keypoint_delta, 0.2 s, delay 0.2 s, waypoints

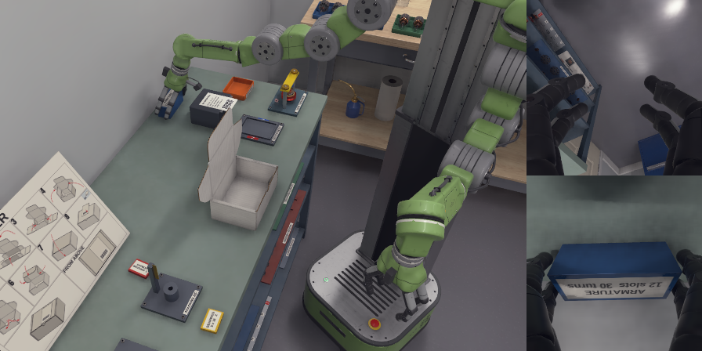R -313 1042 1423, -31 95 9, -28 0 -96, 126, tips 19 -74 146, 18 75 146, -18 74 146, -18 -74 146. L 289 893 541, 0 100 0, 64 0 -77, 63, tips 19 40 147, 18 -39 147, -18 -39 147, -18 39 147. Base. Camera 1921, 2 70 71, 100 -2 0

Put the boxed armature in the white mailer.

R501500500495500488503500511t500507501i500489501m500488501r500512501 L500500500504500496498500503t500500500i500500500m500500500r500501500 B500500500
